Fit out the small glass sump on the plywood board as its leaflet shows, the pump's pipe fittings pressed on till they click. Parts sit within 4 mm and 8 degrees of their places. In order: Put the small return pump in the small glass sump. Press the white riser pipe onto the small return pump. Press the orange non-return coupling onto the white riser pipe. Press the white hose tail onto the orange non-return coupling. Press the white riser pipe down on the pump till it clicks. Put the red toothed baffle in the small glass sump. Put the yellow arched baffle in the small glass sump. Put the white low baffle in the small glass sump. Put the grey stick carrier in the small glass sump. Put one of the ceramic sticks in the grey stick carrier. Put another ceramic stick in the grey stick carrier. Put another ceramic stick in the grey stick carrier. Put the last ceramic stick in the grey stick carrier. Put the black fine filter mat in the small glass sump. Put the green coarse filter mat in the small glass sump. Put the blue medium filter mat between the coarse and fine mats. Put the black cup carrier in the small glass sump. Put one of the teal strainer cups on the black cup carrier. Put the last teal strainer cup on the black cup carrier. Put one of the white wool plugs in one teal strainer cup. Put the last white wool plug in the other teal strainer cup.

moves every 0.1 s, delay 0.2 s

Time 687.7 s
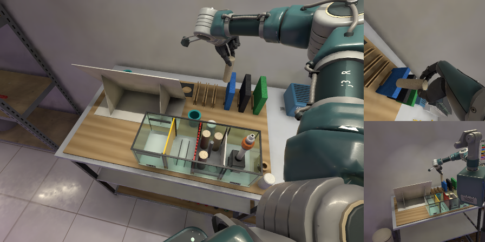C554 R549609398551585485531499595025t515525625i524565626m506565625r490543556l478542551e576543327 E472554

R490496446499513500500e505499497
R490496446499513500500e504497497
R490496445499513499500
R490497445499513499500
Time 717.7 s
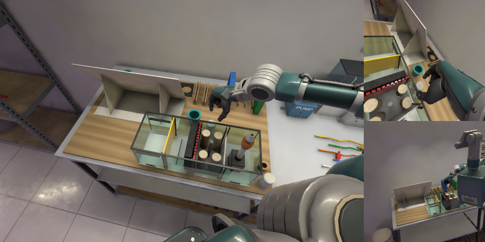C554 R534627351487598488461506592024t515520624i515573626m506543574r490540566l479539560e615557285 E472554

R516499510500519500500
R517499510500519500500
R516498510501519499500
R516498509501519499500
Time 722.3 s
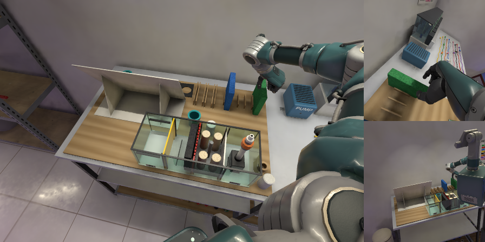C554 R593637392503598518598500479024t515520624i515573626m506543574r490540566l479539560e592555317 E472554

R504511515
R502510509
R502507504
R501504502
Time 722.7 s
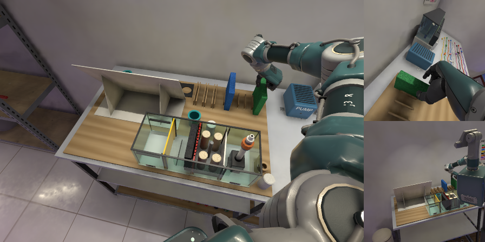C555 R595642399505599516598499479024t515520624i515573626m506543574r490540566l479539560e584559322 E472554

R500501500
R499500499
hold
Rt500506500i500493500
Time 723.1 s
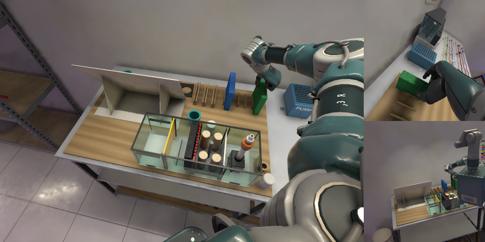C555 R595644400505599517598499479024t515520624i515573626m506543574r490540566l479539560e582560323 E472554

hold
Rt500506500i500493499
Rt500505500i500493499
Ri500494500
Rt500501500i500499500
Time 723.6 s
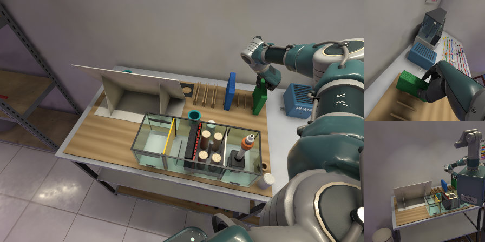C555 R595644400505599517598499479014t515526624i515566625m506543574r490540566l479539560e582560323 E472554

Rt500505498i501496498m500500499r500500499l500500499
Rt500510497i501492497m500500497r500500497l500500497
Rt500511497i501490497
Rt501510498m500500497r500500497l501500497
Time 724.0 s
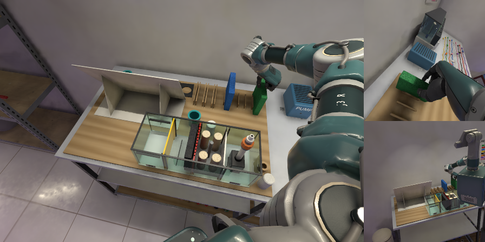C554 R595644400505598517598499479012t515527624i515564625m506543574r490540566l479539560e582560323 E472554

Rt501510498m500500497r500500497l501501497
Ri501491498m500500497r500500497
Rt501510498i501490498m500500497r500500497l500500498
Ri502490497m500500497r500500497l500500498
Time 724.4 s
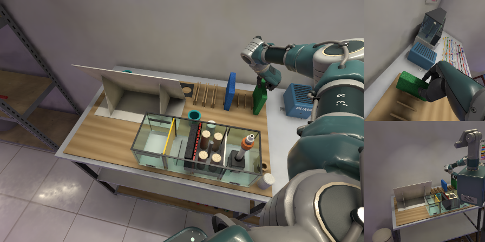C555 R595644400505599517598499479009t515530624i515563625m507543569r490540561l479540555e582560323 E472554

hold
R499495498t501510497i502490497m500500497r500501498l500501498
R500489498
R500479498e504491498
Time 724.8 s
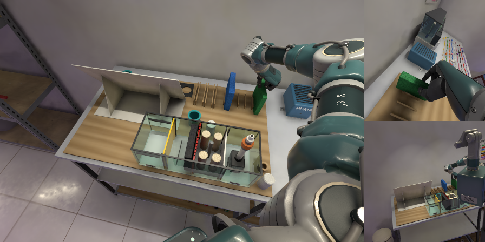C555 R595644400505599517598499479007t515530624i516561625m507543566r491540558l479540553e583560323 E472554

R499470498m500501499r499501499l500501499e506486496
R499460498500499500500
R499452497500496500500
R494452494500491500500t501509498m500501499r500502499
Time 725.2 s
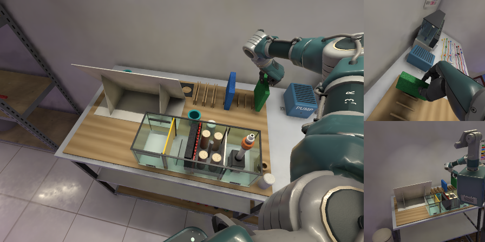C555 R595633400504598517598499479007t515531624i516561625m507544564r490541557l478541551e586554321 E472554

R488459490500486500500
R482469486500483500500
R478478484500481499500
R476485483500481499500
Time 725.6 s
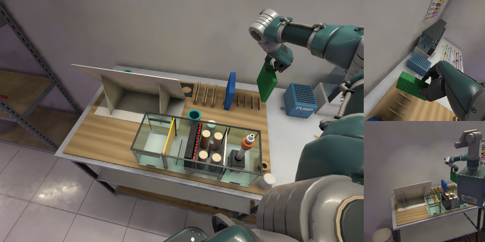C554 R592615398502598517600499494007t515531624i516561625m507545563r490543556l478541551e595550313 E472554

R476489482500481500500
R477492482500481500500
R477494483500481500500
R477495484500481501500
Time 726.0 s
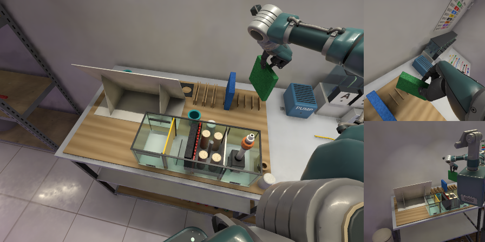C554 R582609391498598517597498522007t515531624i516561625m507545563r490543556l478541551e602551306 E472554

R478495484500481501500
R479495484500481500500
R479495484500481500500
R479496485500481500500
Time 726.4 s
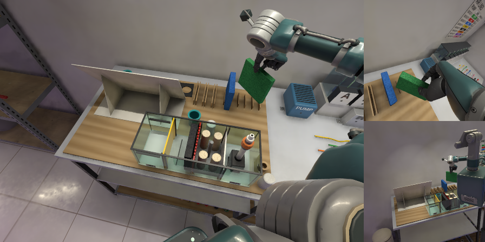C554 R573608385493598516588498548007t515531624i516561625m507545563r490543556l478541551e607553300 E472554

R479496485500481500500
R480495485500481500500
R481495485500481500500
R480496486500481500500t502509497i501491497
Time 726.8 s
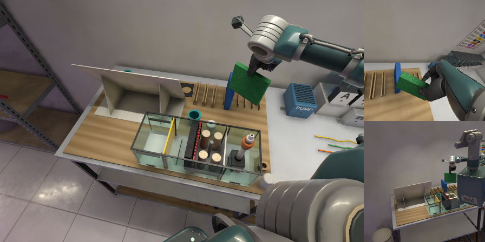C554 R564606379490599513571498571007t515531624i516561625m507545563r490543556l478541551e610555295 E472554

R480496486499481501500
R480495486500481501500e504508488
R481495486500481500500
R481496486500481500500
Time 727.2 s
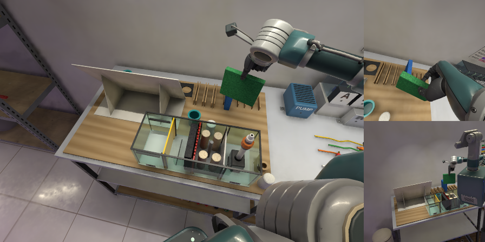C554 R555604374486599509549499587007t516531624i516561625m507545563r490543556l478541551e612557291 E472554

R481496486500481500500
R481496486500481500500
R480495486500481500500
R481496486500482501500
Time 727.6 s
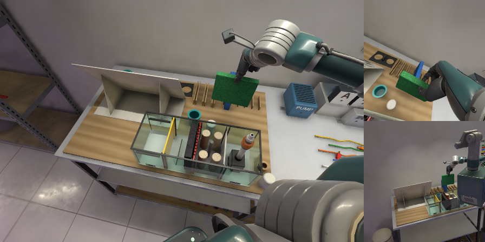C554 R547602368485599505523498597007t516531624i516561625m507545563r490543556l478541551e614558288 E472554

R481496486500481501500
R481496486500481500500
R480495486500481500500
R480495486500481500500
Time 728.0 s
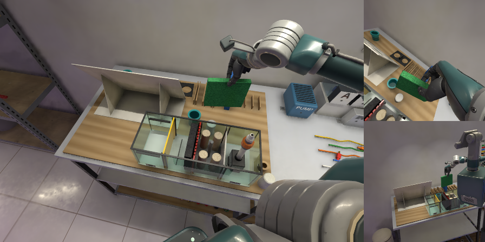C554 R540601363484599501495498600007t516531624i516561625m507545563r490543556l478541551e614558286 E472554

R480496486500481500500
R480496486500481500500
R479496486499481500500
R479495486499481500500
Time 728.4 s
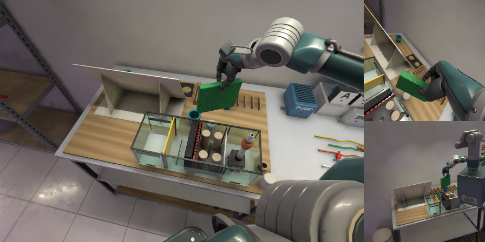C554 R531599357485599496468499595007t516531624i516561625m507545563r490543556l478541551e614557288 E472554

R479495485500482500500
R479495484500482501500
R478495484500481501500
R477496484500481500500
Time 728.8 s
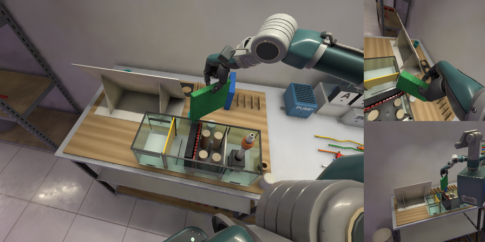C554 R523598351487599492443499582007t516531624i516561625m507545563r490543556l478541551e612556291 E472554

R477496484500481500500
R476496483500481500500
R475495482500481500500
R474497481499481500500e487490518
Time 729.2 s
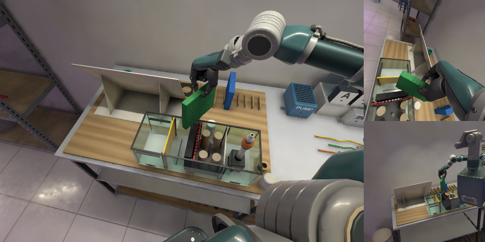C554 R513596345490599488423499563007t516531624i516561625m507545563r490543556l478541551e609553297 E472554

R473500481499481500500
R474505482500483500500
R478511484500485500500
R484515488500487500500e488492512
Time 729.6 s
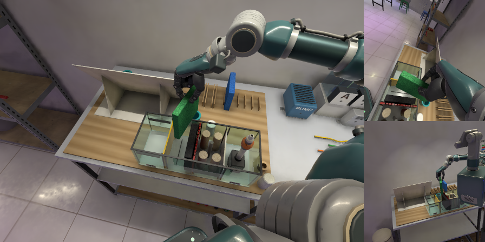C554 R503597338494599485408500540007t516531624i516561625m507545563r490543556l478541551e603550306 E472554

R490518493500490501500
R495516496500494501500
R498513496500497500500
R499507498
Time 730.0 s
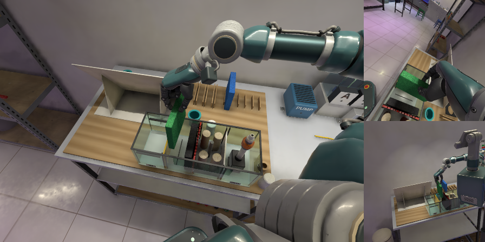C554 R497603334496599485403500523007t516531624i516561625m507545563r490543556l478541551e599548310 E472554

R499503498500499500500
hold
R500500499
hold
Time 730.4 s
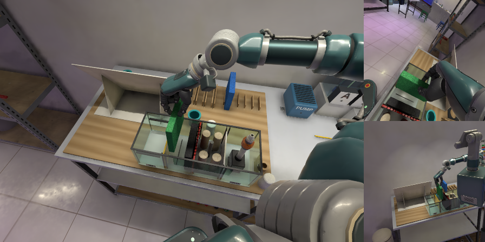C554 R496606334496599484402500521007t516531624i516561625m507545563r490543556l478541551e598548311 E472554

hold
hold
Rt500509498i501490497
hold
hold
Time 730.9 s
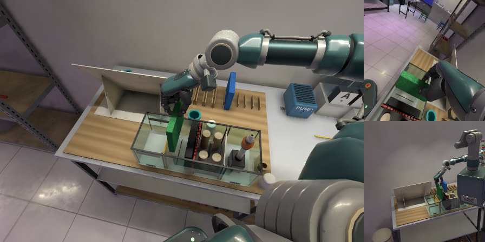C554 R497606334496599484402500521007t516531624i516561625m507545563r490543556l478541551e598548311 E472554

hold
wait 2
R499503498
R499508498501500501500
R499513499501499502500
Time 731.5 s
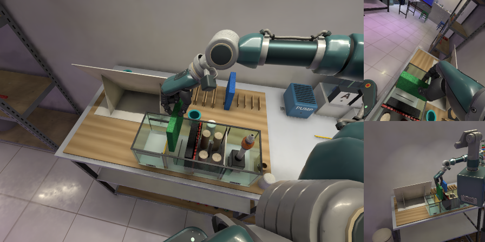C554 R497606334496599484402500521007t516531624i516561625m507545562r490543556l478541551e598548311 E472554

R500517499501499502500
R501521498501500503500
R502525498501500503500
R502530498501500504500
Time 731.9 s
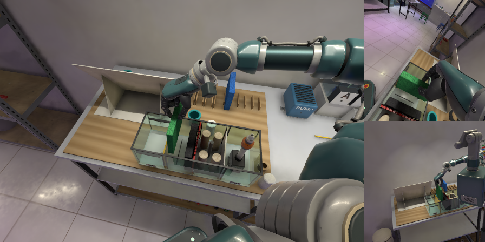C554 R496612334494599485402497520007t516531624i516561625m507545562r490543556l478541551e599550311 E472554

R502534498501500504500
R502536498501500504500
R502535498501500503500e496506505
R501530498501501502500e495504505
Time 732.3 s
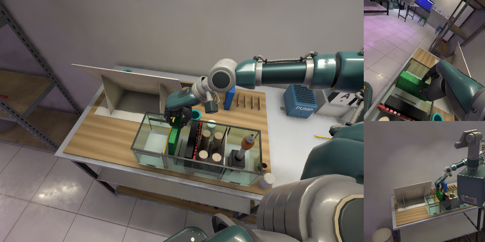C554 R497626334489598486402492520007t516531624i516561625m507545562r490543556l478541551e598554311 E472554

R500523498
R499516498
R499512498
R499508498
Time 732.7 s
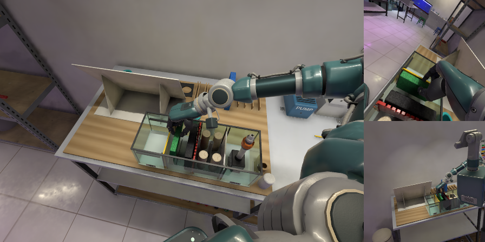C554 R498638334486598487403489520007t516531624i516561625m507545562r490543556l478541551e596556313 E472554

R500506498
R500504498
R501503498
R501502498
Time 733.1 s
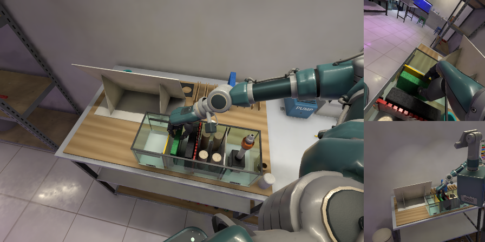C554 R498641334486598487403489520007t516531624i516561625m507545562r490543556l478541551e595556314 E472554

hold
R500500498
hold
hold
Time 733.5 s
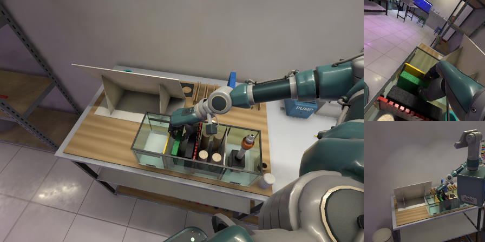C554 R499642334486598487403489520007t516531624i516561625m507545562r490543556l478541551e595557314 E472554

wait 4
Rt500505499i501495499
Rt500499500i500499500
Ri500501500
Rt500499500i500501500
Rt500499500i500502500
Rt500498500i500502500
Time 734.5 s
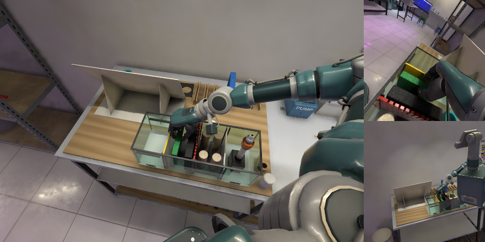C554 R499642334486598487403489520011t516529624i515563625m507545562r490543556l478541551e595557314 E472554

Rt500496500i500503500
Rt500497500
Rt500499500m500500501r500500501l500500501
Ri500502500m500499505r500498504l500499503
Rt500499500i500502500m500498507r500499503l501497504
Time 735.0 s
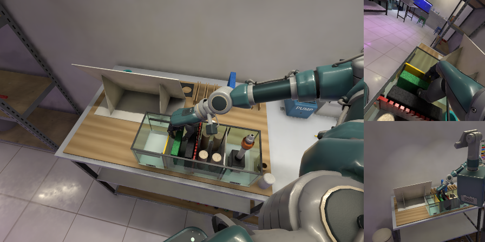C554 R499642334486598487403489520016t516525624i515566625m507545563r490543556l478541551e595557314 E472554

Rm500498508r500498506l501498505
Ri500501500m500500503
Rm500500502r500500504l500499502
Rm499500502r500500502l500500502
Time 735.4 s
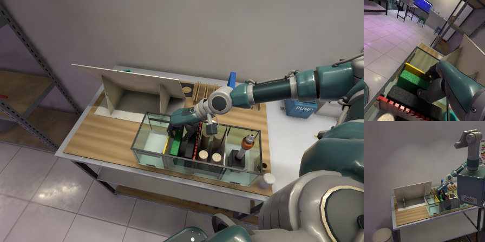C554 R499642334486598487403489520016t515525624i515568625m507543571r490541562l479539556e595557314 E472554

R499496498r500500502
R499488498500501500500m500500502r500500502
R500483499500503500500m500501502l500500501
R501482500500506500500
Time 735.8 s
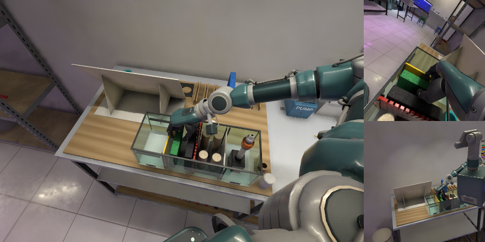C554 R499641333486598487403489521017t515524624i516569625m506543573r490540565l479539558e596556313 E472554

R502485501501507499500
R501490500501506499500
R501494500500504500500
hold
